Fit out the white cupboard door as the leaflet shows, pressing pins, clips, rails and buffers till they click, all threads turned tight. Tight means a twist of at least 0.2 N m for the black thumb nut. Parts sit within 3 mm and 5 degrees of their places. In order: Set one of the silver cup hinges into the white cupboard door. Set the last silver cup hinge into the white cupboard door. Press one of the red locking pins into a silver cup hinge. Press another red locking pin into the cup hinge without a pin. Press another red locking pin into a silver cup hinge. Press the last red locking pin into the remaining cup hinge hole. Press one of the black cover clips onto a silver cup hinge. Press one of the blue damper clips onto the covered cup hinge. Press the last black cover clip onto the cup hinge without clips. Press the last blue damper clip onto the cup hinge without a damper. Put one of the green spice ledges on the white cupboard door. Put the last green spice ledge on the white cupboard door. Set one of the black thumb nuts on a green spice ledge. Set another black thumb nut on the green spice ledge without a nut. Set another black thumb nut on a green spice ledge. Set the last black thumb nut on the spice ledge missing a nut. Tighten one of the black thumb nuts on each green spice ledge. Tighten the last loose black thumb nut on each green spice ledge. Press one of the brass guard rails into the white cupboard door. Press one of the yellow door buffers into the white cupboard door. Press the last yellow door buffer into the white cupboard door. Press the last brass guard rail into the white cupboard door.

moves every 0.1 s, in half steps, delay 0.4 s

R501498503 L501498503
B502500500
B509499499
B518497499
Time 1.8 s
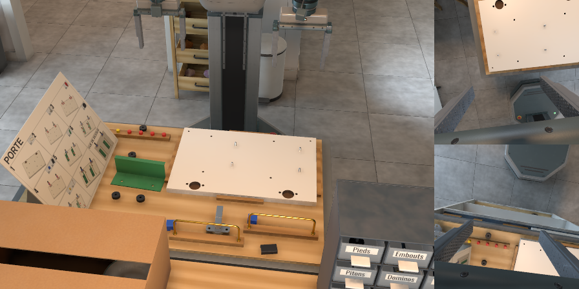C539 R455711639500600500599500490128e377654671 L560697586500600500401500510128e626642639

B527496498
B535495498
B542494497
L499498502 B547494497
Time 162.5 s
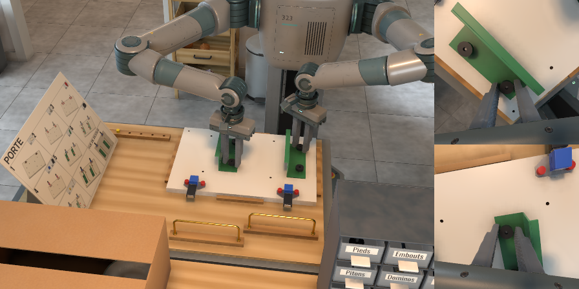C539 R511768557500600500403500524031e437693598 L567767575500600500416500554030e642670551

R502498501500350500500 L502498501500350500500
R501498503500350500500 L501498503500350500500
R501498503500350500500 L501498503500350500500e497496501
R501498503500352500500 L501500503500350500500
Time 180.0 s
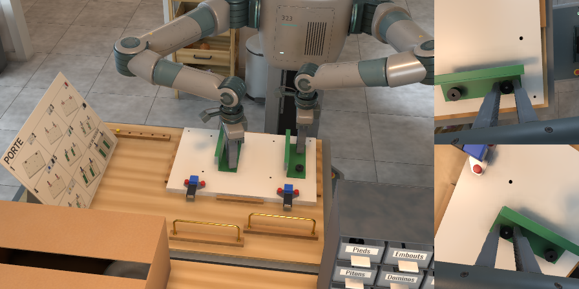C539 R511767557501600500469501595035e437693599 L567768575500600500502500600035e643671551

R501498503500354500500 L501498503500354500500
R501496503498354499500 L501498503500354500500e502496501
R501498503498354499500 L501498503500354500500
R502498501498352499500e503494497 L502498501500354500500e504494501
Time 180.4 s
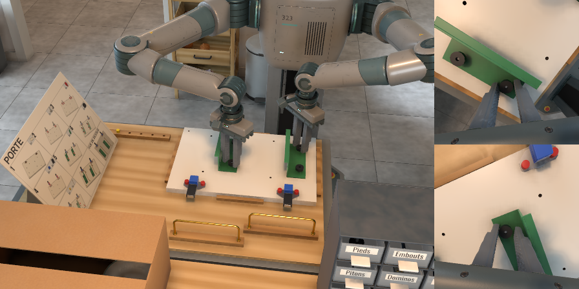C539 R511767557501600500411500545030e437693599 L567767575501600500430500571030e642670551

R502498501500352500500 L501498503500354500500
R502498501500354500500 L502498501500354500500e499494502
R501498503500354500500 L501498503500354500500
R501498503500354500500 L502498501500354500500
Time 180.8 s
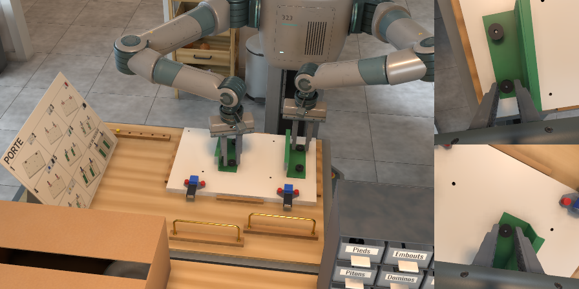C539 R511767558501600500407501465030e437692599 L567767575500600501400500496030e642669551

R501498503500354500500e503496497 L501500503500354500500e495496502
R501498503500354500500 L501500503500352500500
R502498501500354500500 L501498503500352500500
R502498501500354500500 L502498501501354498500e497494501
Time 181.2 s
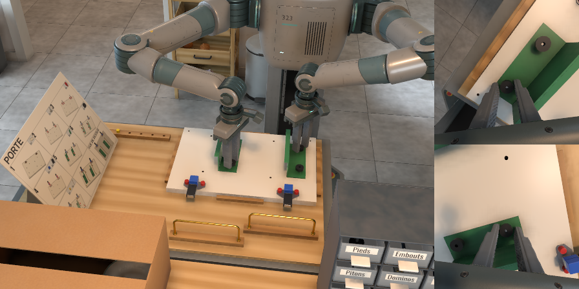C539 R511767557500600500463501407030e437692599 L567767575500600501435500424030e642668551

R502498501500354500500 L502498501501354498500
R502498501500354500500e501494498 L502498501499354497500
R501498503500354500500 L502498501498354499500
R501496503500354500500 L502498501498354499500e497492501
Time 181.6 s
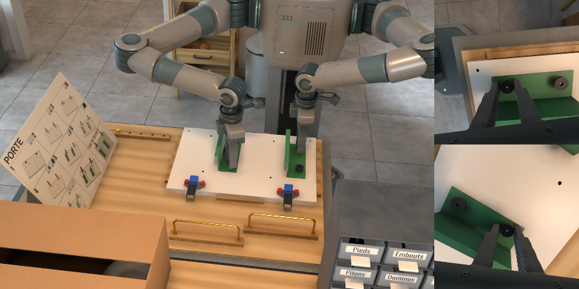C539 R511767558500600501544500410030e437691598 L567767575499600501513501401030e642667551

R503496503500354500500 L501498503500354500500
R501496503500354500500 L501498503500354500500
R501498503500354500500e501498498 L501498503500354500500e495492502
R501498503500360500500 L502500501501360498500
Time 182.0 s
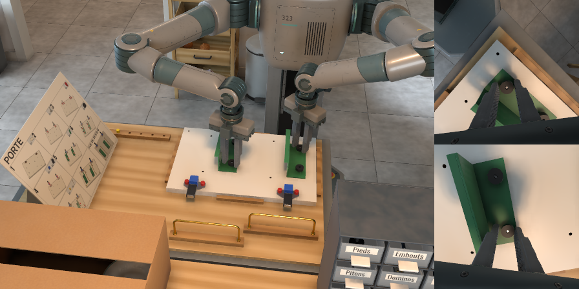C539 R511767557500600500596500472030e437690598 L567767575500600500582500443030e641666552

R501498503500398500500 L502498501501400498500
R501498503500452500470 L503498503500452500470
R502498501500526500500 L501498503498526499500
R500498500499586502500 L503498503500586500500
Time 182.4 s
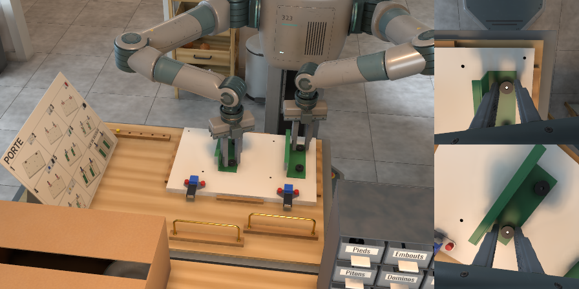C539 R511767557500600500586500552030e437690598 L567767575500600500598500522030e640664552

R500498500499626502500e503500497 L503498503500626500500e501510498
R500498500499644502500 L503498503499644502500
R498498499499650502500 L503498503499648502500e504506499
R498498499499650502500 L503498503499650502500
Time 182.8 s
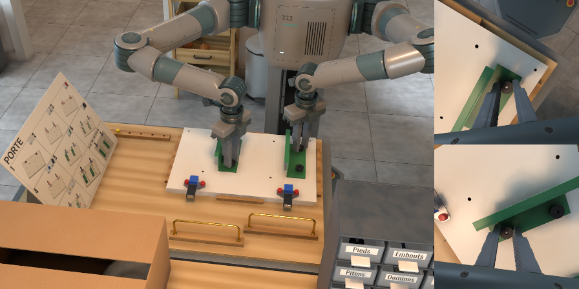C539 R511767558500600501572499569025e437690598 L567767575500600500590500543024e640664552

R498498499499650502500 L503498503502650501500
R496498499499652502500e503502497 L503498503502650501500e507510498
R496498499501652503500 L503498503502650501500
R496498499501652503500 L503498503502650501500
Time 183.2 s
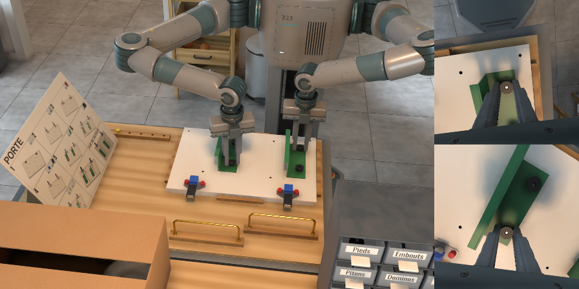C539 R511767558501600501600499499025e437691598 L567767575500600500594500466024e641665552

R496498501501650503500e503500497 L503498503502650501500e507510498
R494498500501650503500 L503498503502648501500
R493498502501650503500 L503498503502648501500
R495498502503652503500 L503498503502650501500e507510498
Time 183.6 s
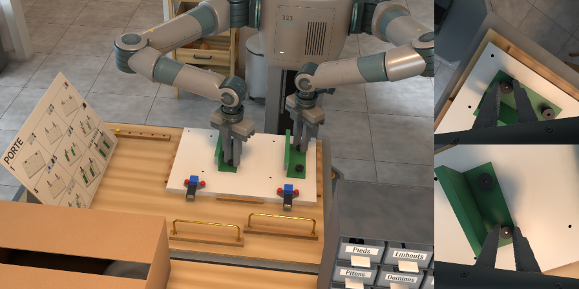C539 R512767558501600500566500425025e437691598 L567768575500600500537500407024e641667551

R495498502503652503500 L503498503500650500500
R494498504503652503500e501500496 L503498503500650500500
R494498504502650501500 L503498503500650500500
R494498504502650501500 L503498503500650500500e503504499
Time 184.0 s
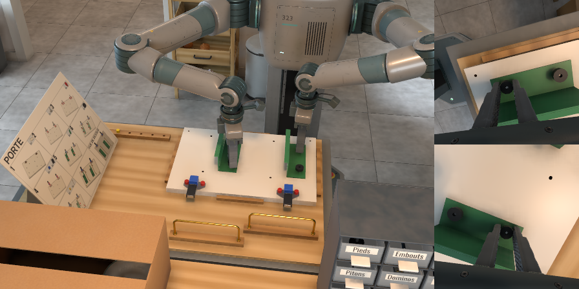C539 R512767557502600500488500401025e437692599 L567768575499600500456500410024e642668551

R496498505502650501500 L503498503500650500500
R496498505504652501500e501502498 L503498503500650500500
R498498506502648501500 L503498503500646500500
R498498506502632501500 L503498503500630500500
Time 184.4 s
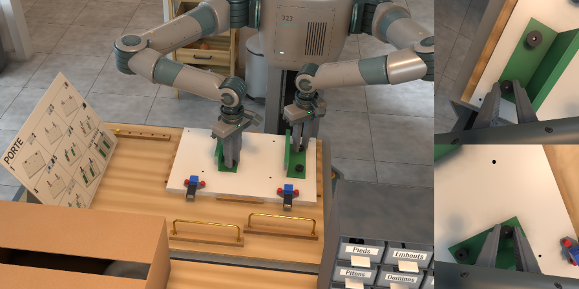C539 R512767557501600499418501443025e437692599 L567768575500600501404500473024e642669551

R498498506502610501500 L503498503500608500500e503504499
R498498506502588501500 L503498503500586500500
R500498506502570501500 L501498503500568500500
R500498506502548501500 L501498503500546500500
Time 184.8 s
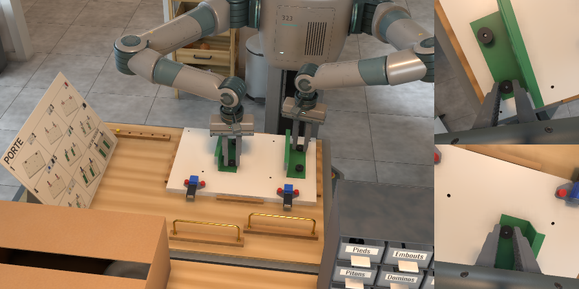C539 R511767557501600500402501522025e437692599 L567768575500600501415500553024e642670551

hold
hold
hold
hold
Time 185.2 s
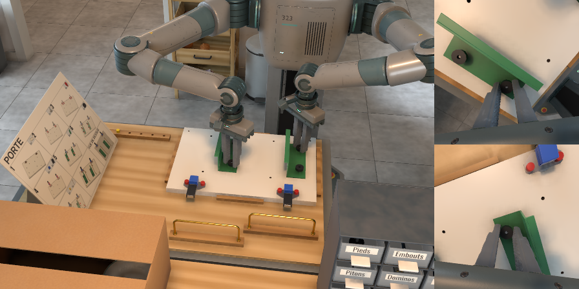C539 R511767557501600499423501564025e437693599 L567768575501600501448500586023e642670551

R501498504502504501510 L501498503499504502510
R501498504502504501506 L501498503499504502507
hold
hold
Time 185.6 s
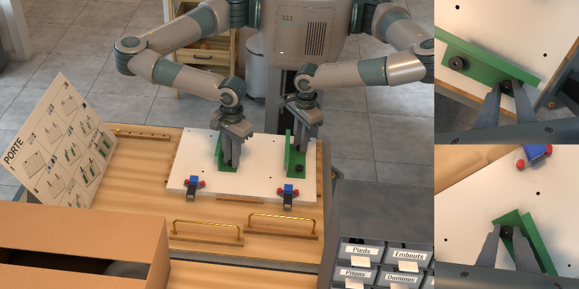C539 R511767557501600499427501569025e437693599 L567768575501600501454500589023e642671551

R502496501500494500500 L502498501500500500500
R504488501500454500500e499486497
R506480502498410499500 L502496501500492500500
R506474506498374499500 L504488501500452500500
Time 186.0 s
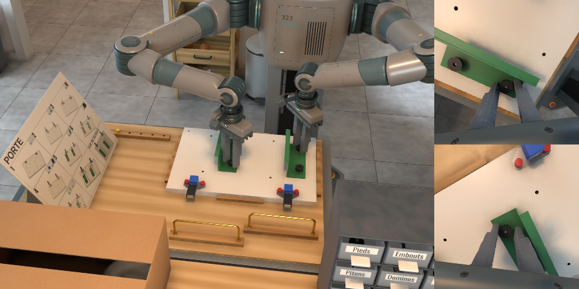C539 R511767558500600500428500570031e437693599 L567767575500600500455500589030e642671551

R509476512500358500500 L504480501500406500500e505484504
R509478516500354500500 L505476498500370500500e506476506
R512482519500352500500 L505476493500356500500e508474507
R511488523500352500500 L505480485501352498500e511480506
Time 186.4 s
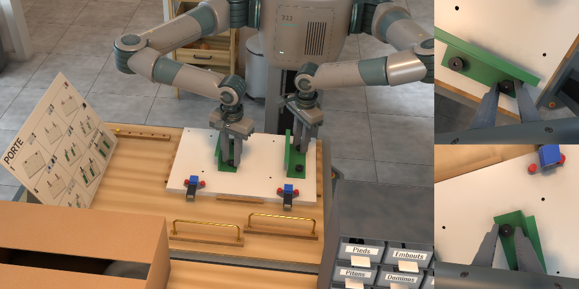C539 R511765558501600500407501537031e437691599 L567767575500600501449500586030e643670551

R511492528500352500500 L507484481501350498500e509484505
R510496531500352500500 L504488476500350500500e509486505
R510496531500352500500 L503492474500348500500e509486505
R510496531500352500500 L501496473500348500500e505488504
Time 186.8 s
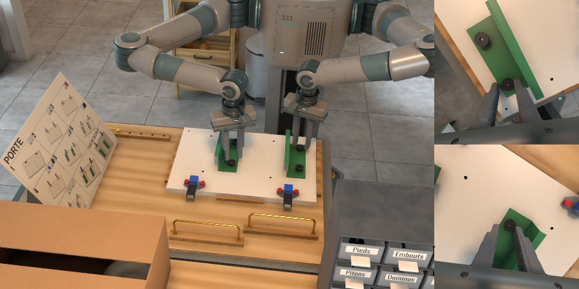C539 R513762560500600500410501456031e437690599 L567764574500600501404500527030e644666552

R510496531500352500500 L501496473500350500500e505486504
R508496531500352500500 L502496471498350499500
R505498532500352500500 L500496470498350499500
R505498532500352500500e497498503 L500496472500350500500e499488504
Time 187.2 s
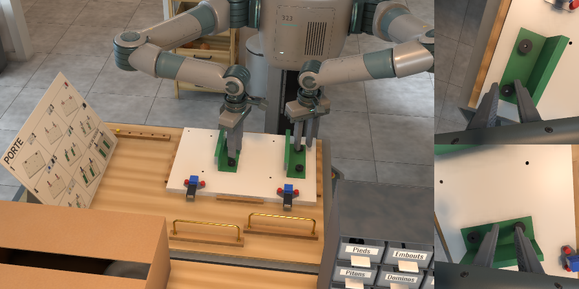C539 R514762565500600500473500404031e437689599 L568762569500600501417500445030e645663553

R505498532500352500500e497496503 L498498471500350500500e494486504
R505498532500352500500e497496503 L498498471500348500500e490482505
R504498531502352501500e497500503 L498498471498348499500e488482504
R503498533500352500500e496500505 L496496471498348499500e485482505
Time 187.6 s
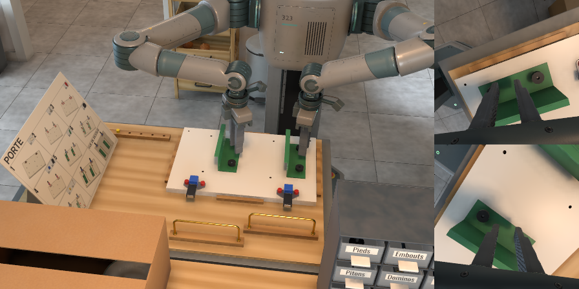C539 R515762570500600500554500416031e436690600 L568762564500600501487500401030e645661553

R503498533500352500500e496500505 L495498473498350499500e483482505
R501498532500352500500e495500507 L494498470500350500500e481482506
R502498530499352502500e497500503 L495498473500350500500
R500498530499352502500e496502505 L493498472500350500500
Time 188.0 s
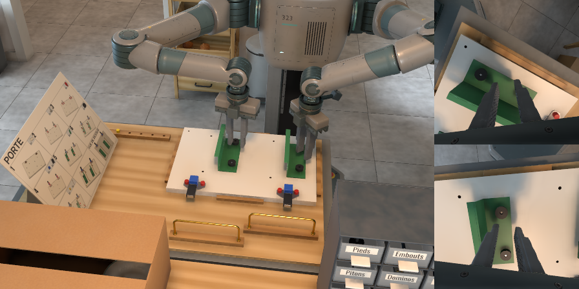C539 R516762575500600500599500484031e435689601 L567762559500600500567500425030e644658554

R500498528500358500500e495500507 L494498475498350499500
R501500522500398500500 L493500474498350499500
R502498513500444500500 L494500476500358500500
L496498482500396500500
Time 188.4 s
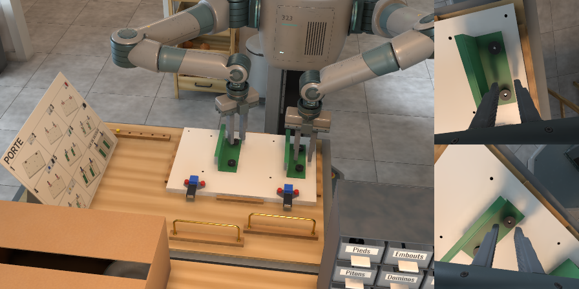C539 R516762580500600499578501563031e434688602 L566762555500600500600500501030e641653555

L499498491500442500500
L501498498
hold
hold
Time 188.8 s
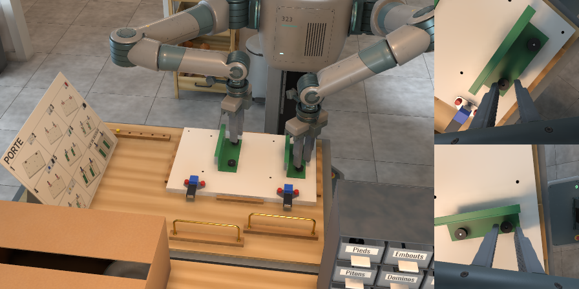C539 R515762582500600499543500590031e434688603 L564762550500600500570500572030e637650557

hold
R502498501
hold
R502500501
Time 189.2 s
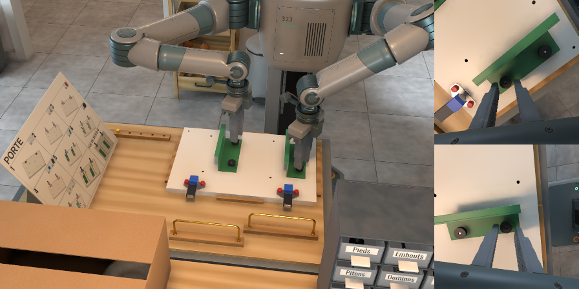C539 R515762582500600500543500590031e434688603 L564762550500600500562500578030e636650557

R502500501
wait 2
R500508500 L499510502
R499520502 L497520503
R497528501 L497530503
R499530502 L497530501
R501522503 L501522503
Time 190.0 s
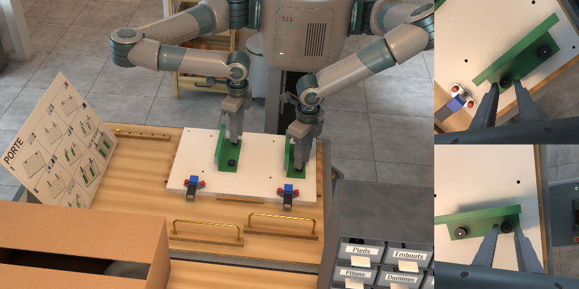C539 R515762582500600500543500590031e434689602 L564762550500600500562500578030e636650557

hold
hold
L501500503
hold
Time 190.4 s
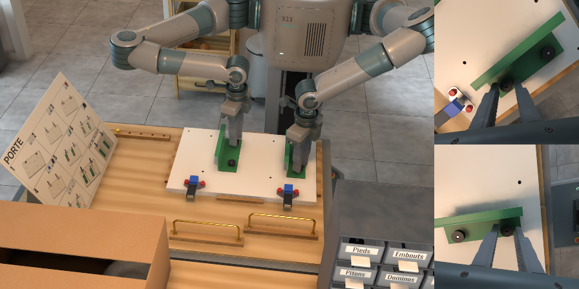C539 R515767582500600500543500590031e433692603 L563767550500600500562500578030e634653556

hold
R502498501500500500470 L502498501500500500470
hold
hold
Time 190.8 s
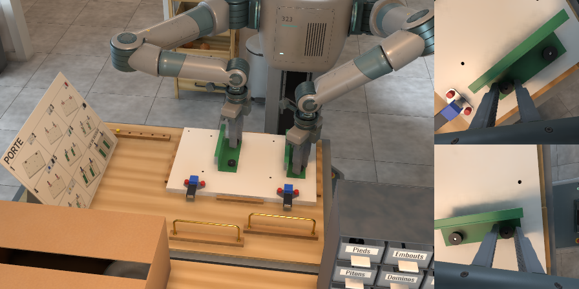C539 R515768582500600500543500590031e433692603 L563768550500600500562500578030e634653556

hold
R502498501500524500500 L502498501500526500500
R502500501500568500500 L502500501500570500500e505516491
R502500501500610500500 L501500503500612500500
R502500501500636500500 L501500503500634500500
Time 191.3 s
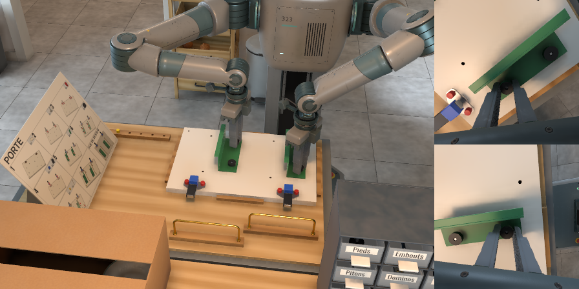C539 R515768582500600500543500590025e433692603 L563768550500600500562500578023e634653556

R501500503500644500500e500508500 L503500503500644500500
R501500503500646500500 L503500503502646501500
R501500503500648500500 L503500503502648501500
R503500503500648500500 L503500503502646501500e516532491
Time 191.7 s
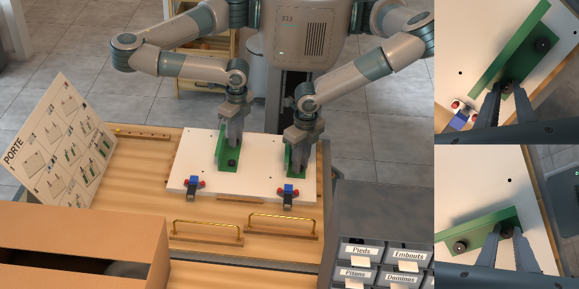C539 R515768582500600500574500567025e433693603 L563768550501600500588500547023e636656554

R503500503500648500500 L503500503502648501500
R504500501498648499500e497510501 L503500503502648501500
R504500501498648499500 L504500501502648501500
R504500501498648499500e499506502 L504500501502646501500e508526495
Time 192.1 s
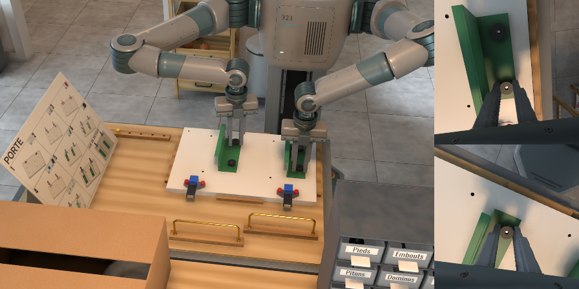C539 R515768582500600500600500491025e433695603 L563768550500600499595499467023e639661553

R504500501498646499500 L504500501503646499500
R504500501499646497500 L504500501501648498500
R504500501498646499500e497512503 L504500501500648500500
R504500501498648499500 L504500501500648500500
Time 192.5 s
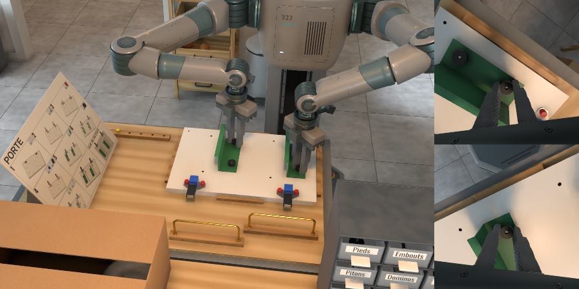C539 R515768582500600500560500420025e433696603 L563768550500600500539500408023e641665552

R504500501498648499500e499510502 L504500501500646500500
R504500499498648499500 L504500501501646498500
R504500499498648499500e500508500 L504500501501648498500e505518498
R504500499498648499500 L504500501501648498500
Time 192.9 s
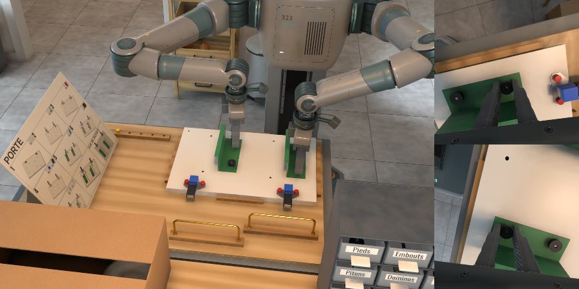C539 R515768582500600500481500402025e433698603 L563768550500600500458500409023e642669551

R504498499498648499500 L504500501501648498500e501514498
R503498499498648499500 L504500501501648498500
R503498499498648499500 L504500501501648498500
R503498499498646499500e503508499 L504500501501648498500e501516496
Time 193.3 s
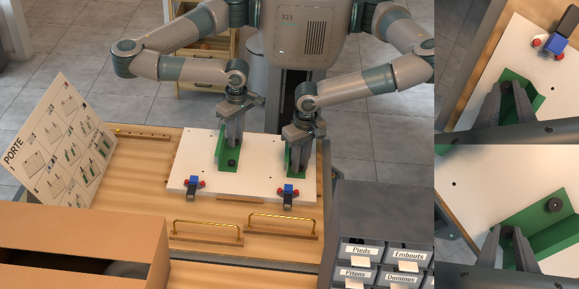C539 R515768582500600500414500449025e433699603 L563768550500600499405500470023e643672551

R503498499499646502500 L504500501501646498500
R503498499499648502500 L502500501501646498500e501508498
R503498499500624500500 L502500501501622498500
R502498501499578502500 L502500501501578498500
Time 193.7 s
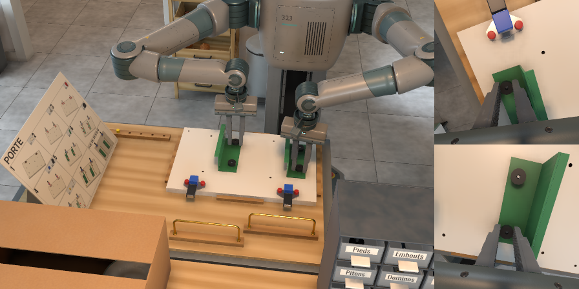C539 R515768582500600500404500530025e433701604 L563768550500600500414500551023e644674550

R502498501499536502500
L502500501500512500500
hold
hold
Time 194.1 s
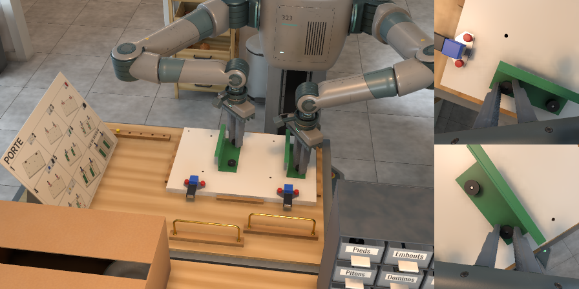C539 R515768582500600500452500588025e433702604 L563768550500600500474500596023e645675550

hold
R502498501500452500510 L502498501500452500510
R502496501500406500505e501488498 L502498501498406499507
R502496501500368500500 L502496501498368499500
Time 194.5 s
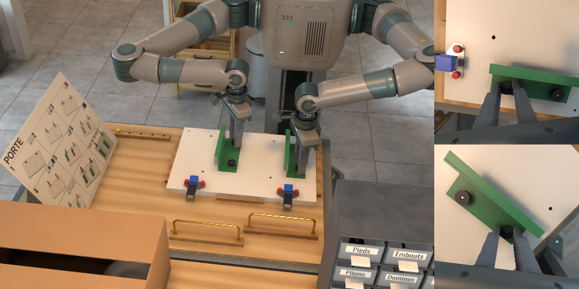C539 R515768582500600500461500592025e433702604 L563768550500600500483500599023e644675550

R502496501499354502500 L501496503498356499500e493486502
R502496501499350502500 L503496503500352500500
R503496499499350502500 L503496503499350502500
R501498503500350500500e500490500 L503498503499350502500e495486502
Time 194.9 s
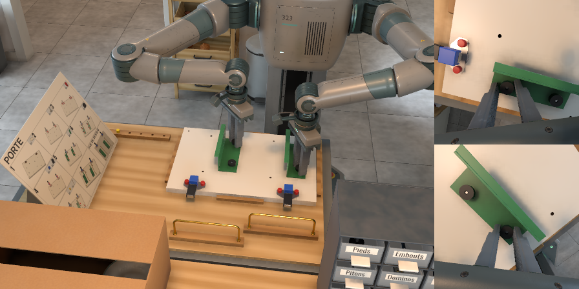C539 R515768582500600500435500576025e433701604 L563768550501600500455500589030e644675550

R501498503500350500500 L501498503500350500500
R501498503500350500500 L501498503500350500500
R501498503500350500500e500492500 L502498501500350500500
R502498501500350500500 L502498501498350499500
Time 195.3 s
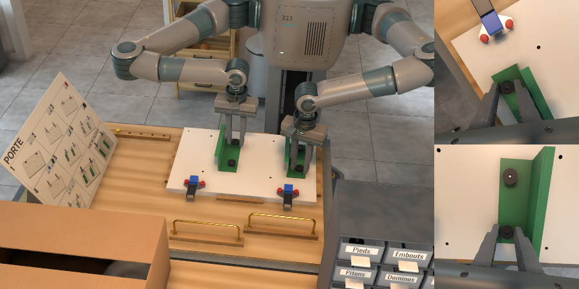C539 R515768582500600500400500502030e433700603 L564768550501600500403501526030e644672551

R502498501500350500500 L502498501498350499500e490482503
R501498503500350500500e500492500 L501498503498350499500
R501498503499350502500 L501498503499350502500
R502496501499350502500 L501498503499350502500
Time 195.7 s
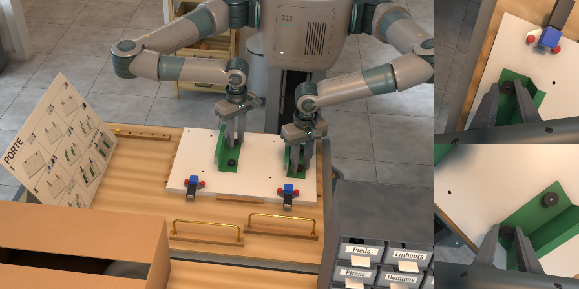C539 R515768582500600500432500426030e433698603 L564768550501600500417501444030e643670551

R504498501499350502500e501490496 L502498501499350502500e490482505
R502498501500350500500 L502498501498350499500
R501498503500350500500 L502498501498350499500
R501498503500352500500e500492500 L501498503498350499500
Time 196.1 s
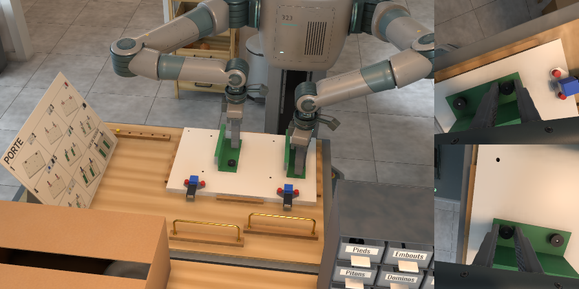C539 R515768582500600500511500401030e433697603 L563768550501600500487500401030e641666551

R501498503499352502500 L501498503500350500500
R502498501499350502500 L501498503500350500500e485474507
R502498501499350502500 L504498501500350500500
R502498501499350502500e503490497 L502498501498352499500
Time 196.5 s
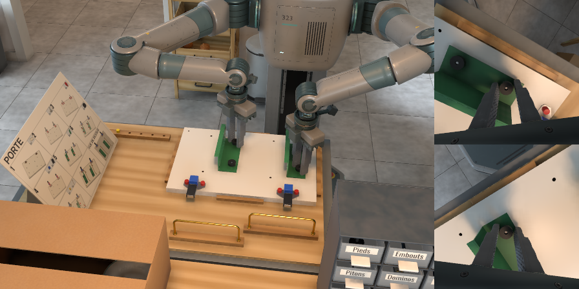C539 R515768582500600500582499443030e433696603 L563768550501600500566500425030e640662552

R501498503500350500500 L501498503498352499500
R501498503500354500500 L501498503498354499500
R501498503499388502500 L502498501498388499500
R502498501499438502470 L502498501500436500470
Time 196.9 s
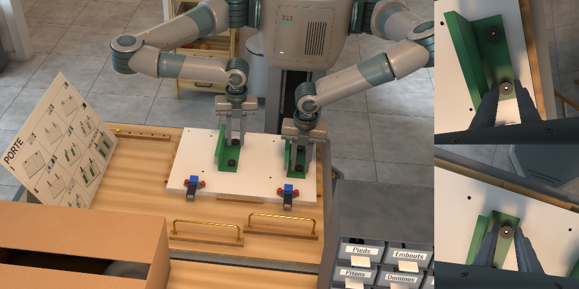C539 R515768582500600499597500524030e433694603 L564768550500600500600500500030e637658554

R502498501499510502500e504496495 L502498501500512500500
R502498501500576500500 L504498501500576500500e511518493
R502498501500622500500 L504498501500622500500
R502498501500642500500 L503498503502642501500
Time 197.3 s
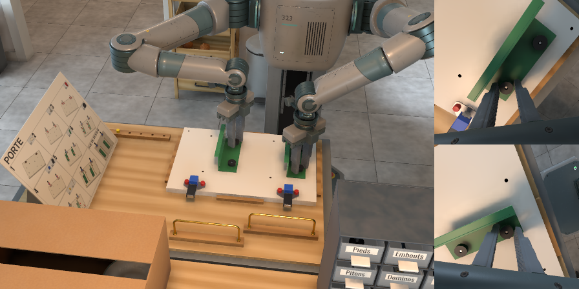C539 R515768582500600499555500583027e433694603 L563768550501600500573500568030e634654555

R502498501500648500500 L503498503502648501500e517534489
R502498501500648500500 L503498503502648501500
R502498501500650500500e500508500 L503498503502648501500
R502498501500650500500 L503498503502648501500
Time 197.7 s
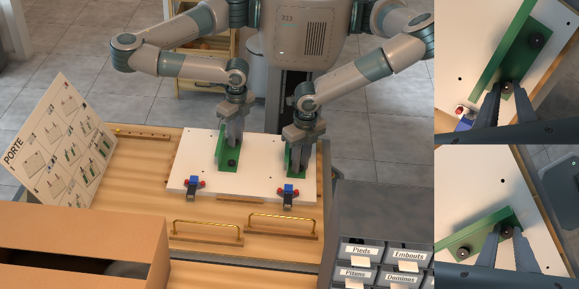C539 R515768582500600500583500556025e433694603 L563768550501600500594500535024e636657554

R502498501500650500500e500506500 L504498501502650501500
R502498501500650500500 L504498501502650501500
R502498501498650499500e499506502 L504498501502650501500e512528496
R502498501498650499500 L504498501502650501500
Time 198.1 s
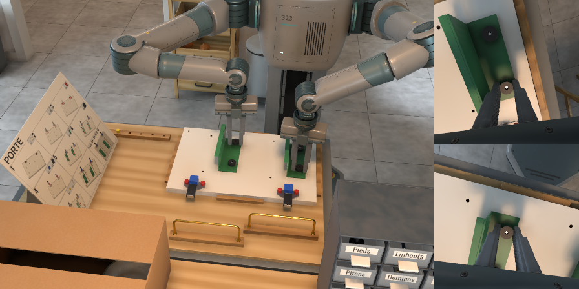C539 R515768582500600500597500475025e433695603 L563768550500600500588499453024e639662553

R502498501498648499500 L504498501500650500500
R502498501498648499500e499508504 L504498501501648498500e506522496
R502498501498648499500 L504498501501648498500
R502498501498650499500 L504498501501648498500
